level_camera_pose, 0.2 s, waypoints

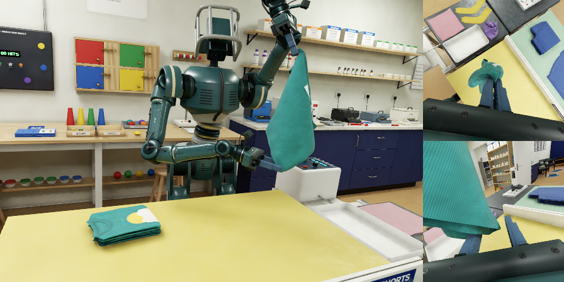R 264 318 1020, 92 14 -38, -38 0 -93, 43. L 279 -74 1081, 43 88 -20, -41 0 -91, 4. Base. Camera 1368, 2 23 97, 100 -8 0
R566579505592514462462500407043 L570481520543588480459500409004 B500500500

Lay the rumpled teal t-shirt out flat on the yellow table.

R566579505592514462462500407004 L570481520543588480459500409003
